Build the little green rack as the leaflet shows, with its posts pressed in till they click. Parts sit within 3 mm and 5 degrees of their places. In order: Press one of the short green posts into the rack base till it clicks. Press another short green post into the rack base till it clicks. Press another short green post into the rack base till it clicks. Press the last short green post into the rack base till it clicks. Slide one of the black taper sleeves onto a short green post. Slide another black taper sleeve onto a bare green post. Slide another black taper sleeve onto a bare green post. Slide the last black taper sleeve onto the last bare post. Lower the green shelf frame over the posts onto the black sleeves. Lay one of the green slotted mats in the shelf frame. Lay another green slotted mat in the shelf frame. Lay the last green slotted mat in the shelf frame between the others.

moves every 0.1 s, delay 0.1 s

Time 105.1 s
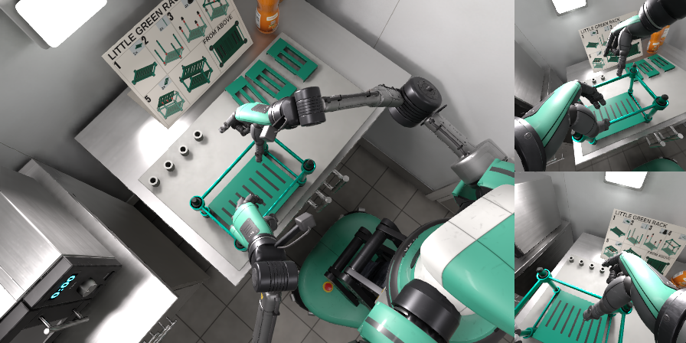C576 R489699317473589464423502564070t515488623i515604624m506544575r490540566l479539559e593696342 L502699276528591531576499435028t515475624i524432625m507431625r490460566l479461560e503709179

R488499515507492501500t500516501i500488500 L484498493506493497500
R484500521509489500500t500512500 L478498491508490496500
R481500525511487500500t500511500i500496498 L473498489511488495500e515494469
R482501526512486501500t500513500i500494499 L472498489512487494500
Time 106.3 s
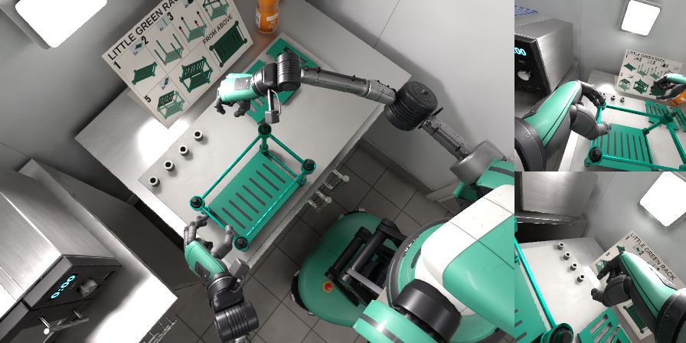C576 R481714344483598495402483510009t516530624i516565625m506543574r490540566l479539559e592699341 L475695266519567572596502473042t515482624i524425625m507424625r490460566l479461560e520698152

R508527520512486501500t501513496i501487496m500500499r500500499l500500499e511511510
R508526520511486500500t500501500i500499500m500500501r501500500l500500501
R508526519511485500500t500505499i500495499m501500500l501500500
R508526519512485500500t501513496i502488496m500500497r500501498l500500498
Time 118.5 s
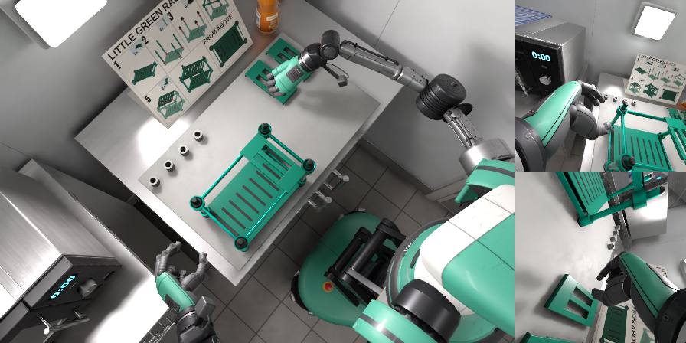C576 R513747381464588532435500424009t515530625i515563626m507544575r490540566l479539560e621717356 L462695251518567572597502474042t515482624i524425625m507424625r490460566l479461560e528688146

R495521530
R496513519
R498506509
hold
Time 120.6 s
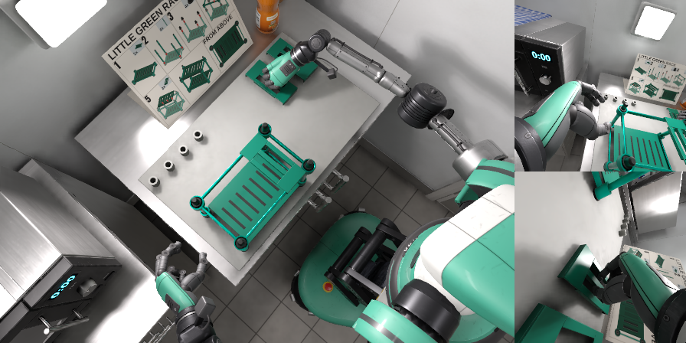C576 R510761392463587532436501423000t515535624i516558625m507543571r490540563l479539557e609718351 L462695251518567572596502474042t515482624i524425625m507424625r490460566l479461560e528688146

R501479495m500500497r500500497l500500498e509493505
R503472488i502489496m500500497r500500497l500500498e516493509
R506466477
R508466468m500500497r499501498l500501498
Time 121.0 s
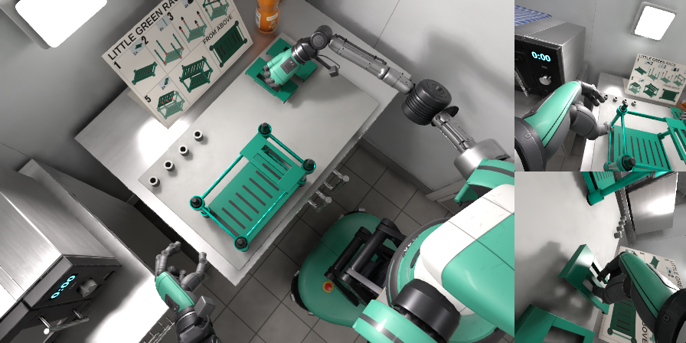C576 R510754390463587532436501423000t515536624i516558625m507543567r491540559l479539554e612716353 L462695251518567572596502474042t515482624i524425625m507424625r490460566l479461560e528688146

R509466462
R509466460
R510465459m500501498r500501499l500501499
R510465459
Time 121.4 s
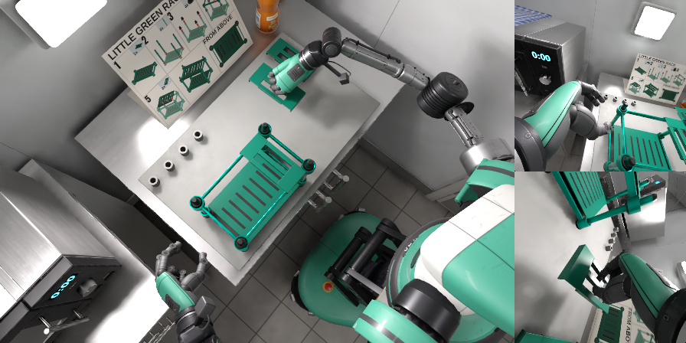C576 R514740375463587532436501423000t515536624i517558625m507543564r490541557l479540552e622715357 L462695251518567572596502474042t515482624i524425625m507424625r490460566l479461560e528688146

R509466459499500500500e511488504
R509466459m500501499r500502499l500501500
R509465459
R510466460
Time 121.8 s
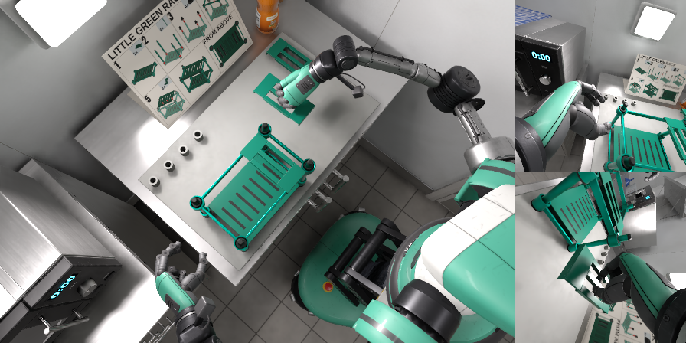C576 R518725358463587532436501423001t515536624i517558625m507545563r490542556l478541551e627710359 L462695251518567572596502474042t515482624i524425625m507424625r490460566l479461560e528687146

R509465460
R508467460
R505470459
R500475459
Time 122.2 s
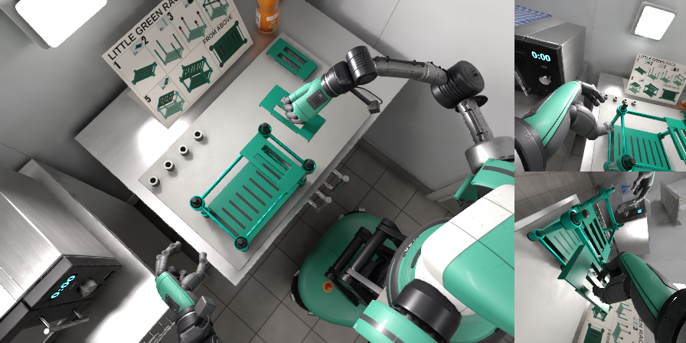C576 R522711341463587532436501423001t515536624i517558625m507545562r490543556l478542551e626705359 L462695251518567572596502474042t515482624i524425625m507424625r490460566l479461560e528687146

R489484459
R478494459e470489491
R471501458e467490488
R468503459
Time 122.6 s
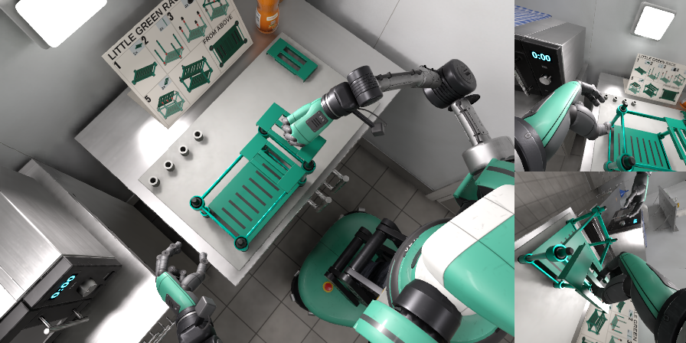C576 R518704324463587532436501423001t515536624i517558625m507545562r490543556l478542551e617701357 L462695251518567572596502474042t515482624i524425625m507424625r490460566l479461560e528687146

R467503459
R467504458
R467505458
R466505459
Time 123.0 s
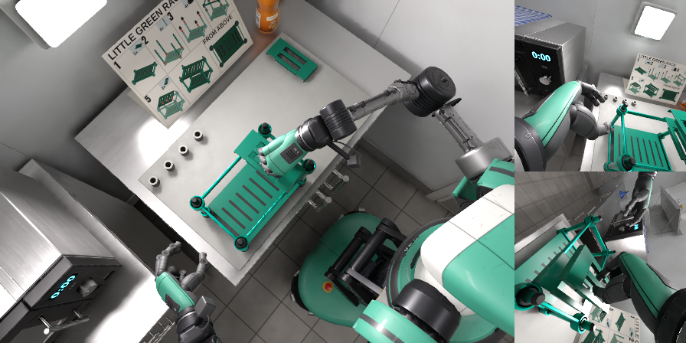C576 R505705306463587532436501423001t515536624i517558625m507545562r490543556l478542551e601698349 L462695251518567572597502474042t515482624i524425625m507424625r490460566l479461560e528688146

R467505460
R469505461e471493470
R474507468499500501500e477494474
R481508476
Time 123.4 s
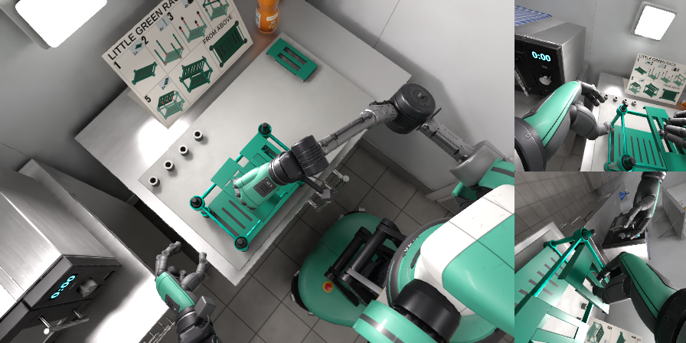C576 R491708289463587532436501423001t515536624i517558625m507545562r490543556l478542551e587695336 L462695251518567572597502474042t515482624i524425625m507424625r490460566l479461560e528687146

R489508488
R496506496
R500503500500500500500t502511497
L501499500
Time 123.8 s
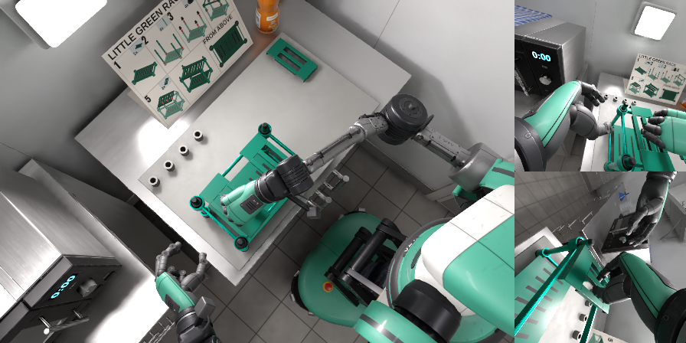C576 R485711282463587531436500423001t515536624i517558625m507545562r490543556l478542551e583695330 L462695251518567572596502474042t515482624i524425625m507424625r490460566l479461560e528687146

R500500500
hold
hold
R500499501499501500500
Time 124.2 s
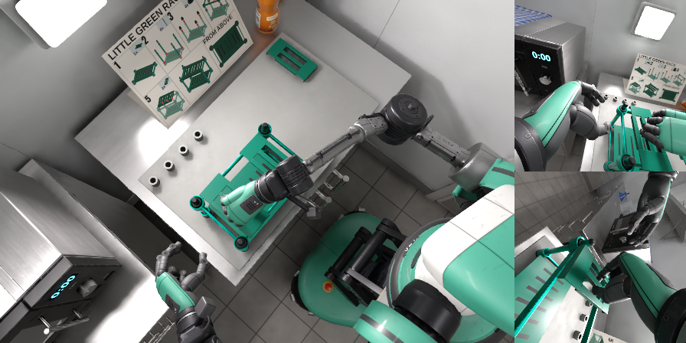C576 R485712282463587532436501423001t516536624i517558625m507545562r490543556l478542551e583695330 L462695251518567572596502474042t515482624i524425625m507424625r490460566l479461560e528687146

R499499502499502500500
R498500503498502499500
R498502503498502498500
R498503502498501498500
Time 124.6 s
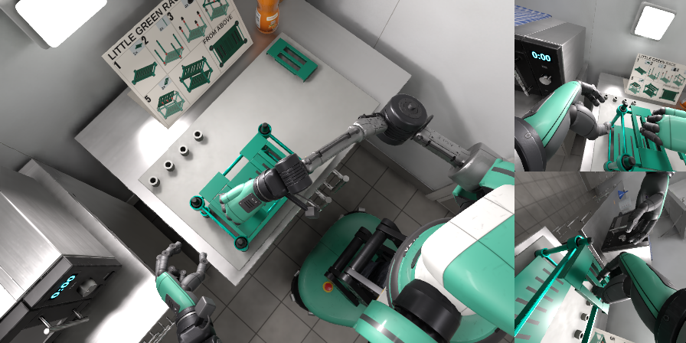C576 R485712283465588531434500425001t516536624i517558625m507545562r490543556l478542551e583695330 L462695251518567572596502474042t515482624i524425625m507424625r490460566l479461560e528687146

R499504501498501498500
R500505500
R501506499
R502505499
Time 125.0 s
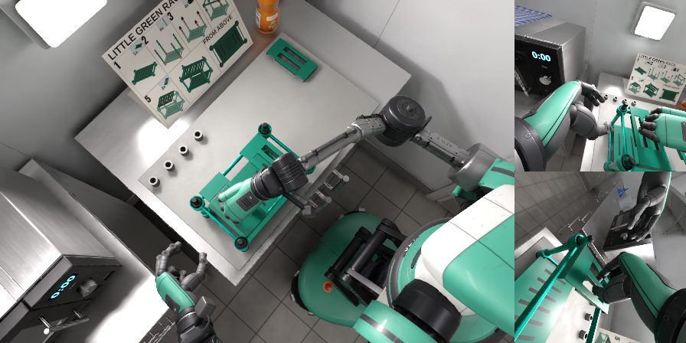C576 R484714283467590529433500426001t516536624i517558625m507545562r490543556l478542551e582696330 L462695251518567572596502474042t515482624i524425625m507424625r490460566l479461560e528687146

R502505499
R501505499501499501500
R501505499502499502500
R501505499503500503500
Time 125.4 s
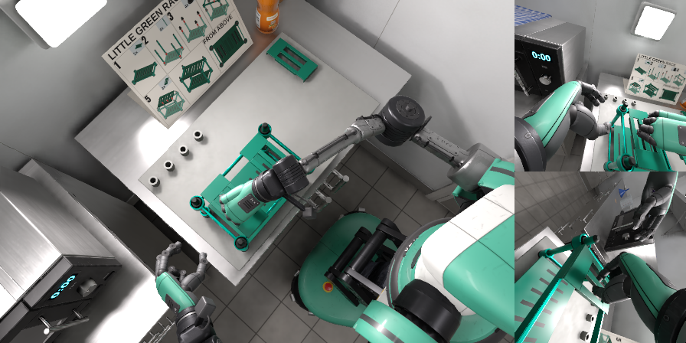C576 R485716282466589530433500425001t516536624i517558625m507545562r490543556l478542551e583698330 L462695251518567572596502474042t515482624i524425625m507424625r490460566l479461560e528687146

R501505499503500503500
R500504499502500503500
R499502499
hold
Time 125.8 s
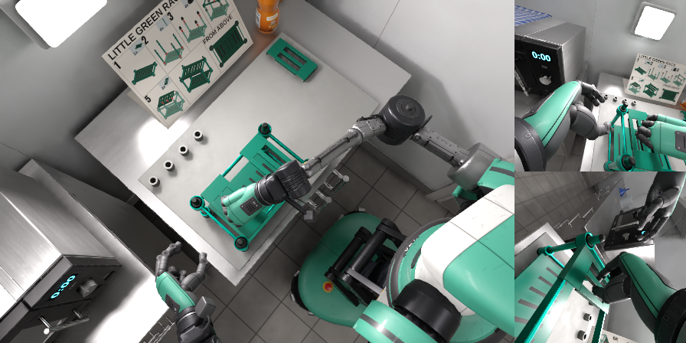C576 R485718282462587533433499426001t516536624i517558625m507545562r490543556l478542551e584699331 L462695251518567572596502474042t515482624i524425625m507424625r490460566l479461560e528687146

hold
R500500499i500490497
R500499499t501505499i500495499
Rt501500500i501500500
R500497500t501499500i501501500
R500495500t500499500i500502500
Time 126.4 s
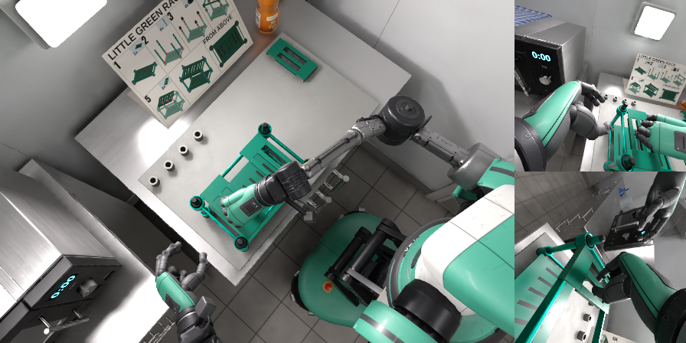C576 R484718282462587533433499425003t516534625i517559626m507545562r490543556l478542551e584699331 L462695251518567572596502474042t515482624i524425625m507424625r490460566l479461560e528687146

R500491500
R500488500
R500486500t500499500m500500502r500499501l500499501
R501487500m500497504r500499502l500500503
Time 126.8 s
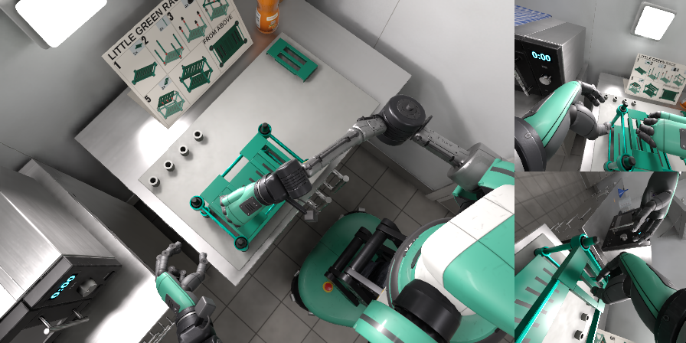C576 R484714282462587533433499425004t516533625i516560626m507545562r490543556l478542551e583697331 L462695251518567572596502474042t515482624i524425625m507424625r490460566l479461560e528687146

R501491500m500499504r500498506l501498505
Rt499500500m500499507r500499504l500499503
Ri499500500m500500506r500497504l501498505
Rm499500504r500498503
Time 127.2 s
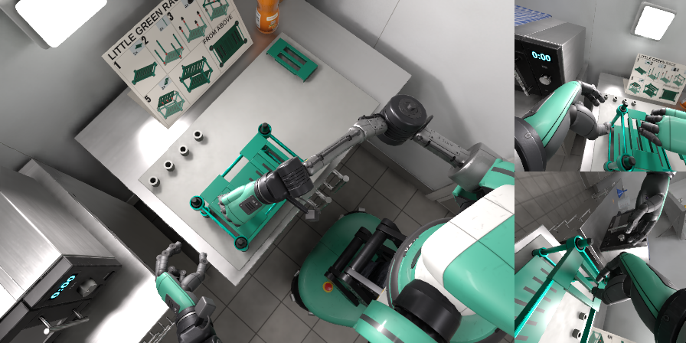C576 R485711282462587533433499425004t515533625i516560626m507543569r490541561l478540556e583696330 L462695251518567572596502474042t515482624i524425625m507424625r490460566l479461560e528687146

R500500501m499500502r500499503
R501499506m500500502
R502497514501500500500t500499500i500502500m500500502r500501502l500500501
R505497527501500501500t500497500i500503500m500500502
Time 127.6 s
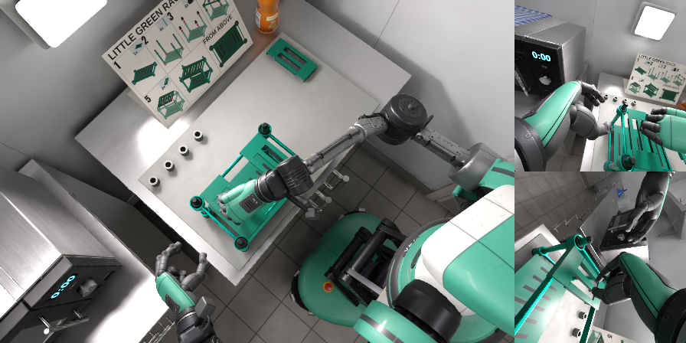C576 R485711284462587533433499426004t515533625i515561626m506543573r490539564l479539559e583696331 L462695251518567572596502474042t515482624i524425625m507424625r490460566l479461560e528687146

R507497539501500501500
R508499549501500501500e520503523
R508499552
R509499553501500501500
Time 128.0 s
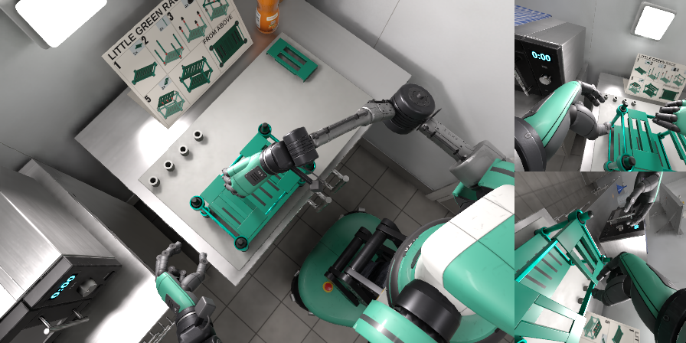C576 R487710301461586534433499425008t515530625i516563626m506543574r490540565l479539560e589697338 L462695251518567572596502474042t515482624i524425625m507424625r490460566l479461560e528687146

R509499554501500501500
R509500554502499501500
R509500553
R508500553501500501500
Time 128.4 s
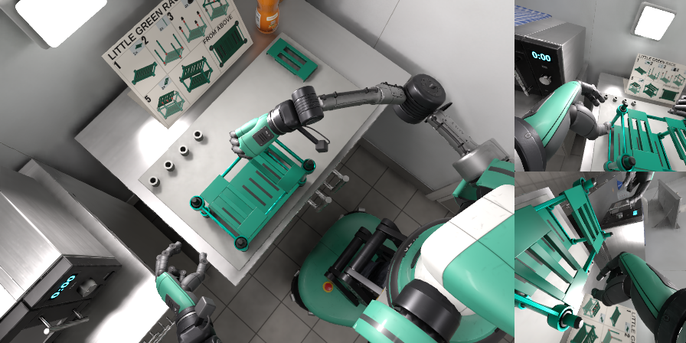C576 R491710324459584535434500425008t515530625i516563626m506543574r490540565l479539560e598700346 L462695251518567572596502474042t515482624i524425625m507424625r490460566l479461560e528687146

R508500554501500501500e515500510
R510502552502500501500
R512505550
R515513547501500501500
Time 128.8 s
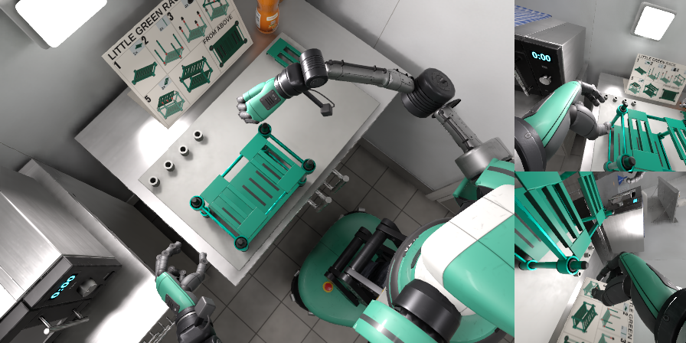C576 R494711346458583537434500425008t515530625i516563626m506543574r490540565l479539560e604701351 L462695251518567572596502474042t515482624i524425625m507424625r490460566l479461560e528687146

R518520544501500501500
R521526542501500501500
R523528540502500501500
R523529539e524513508
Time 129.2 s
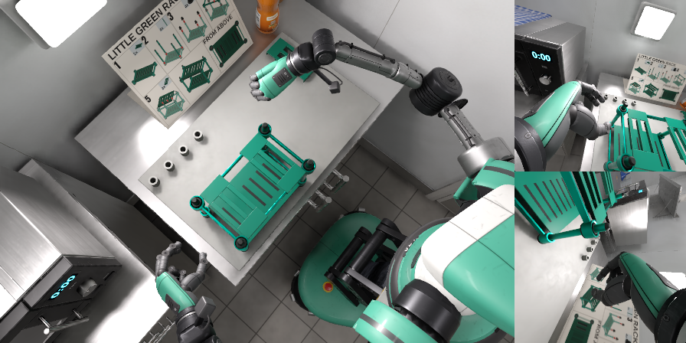C576 R502720365457582537435500424008t515530625i516563626m506543574r490540565l479539560e612706354 L462695251518567572596502474042t515482624i524425625m507424625r490460566l479461560e528687146

R523529539501500501500e522511507
R523529540501500501500
R522529540
R522529540501500501500
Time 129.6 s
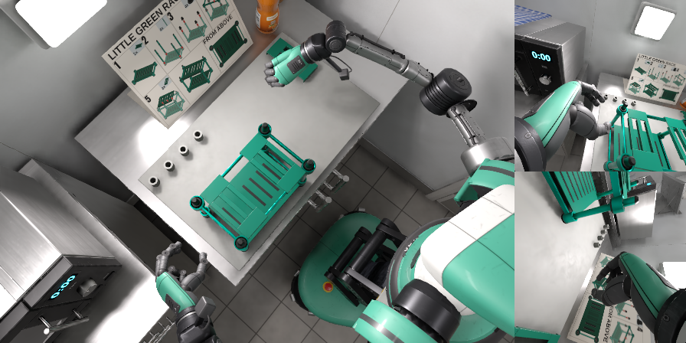C576 R511732382455581539435500424008t515530625i516563626m506543574r490540565l479539560e622712357 L462695251518567572596502474042t515482624i524425625m507424625r490460566l479461560e528688146

R523529540502500501500
R523529539
R522529539501500500500
R521527538501500501500
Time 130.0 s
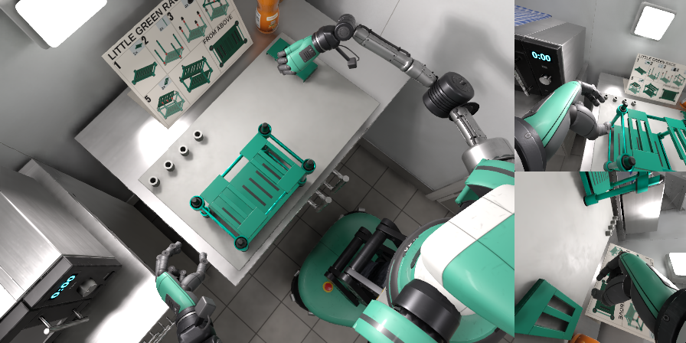C576 R520744399454580540435501424008t515530625i516563626m506543574r490540565l479539560e626717358 L462695251518567572596502474042t515482624i524425625m507424625r490460566l479461560e528688146

R520525534502500501500
R515519526
R509512516
R504505508
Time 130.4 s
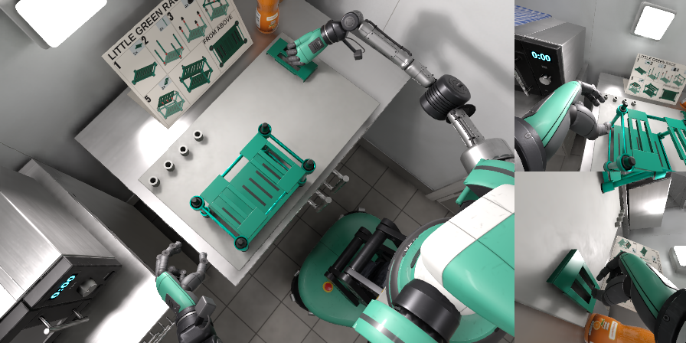C576 R527754412453578541435501424008t515530625i516563626m506543574r490540565l479539560e625719357 L462695251518567572596502474042t515482624i524425625m507424625r490460566l479461560e528688146

hold
R500500500
hold
Rt501503499i500498499
R500502500t500503500i500498500
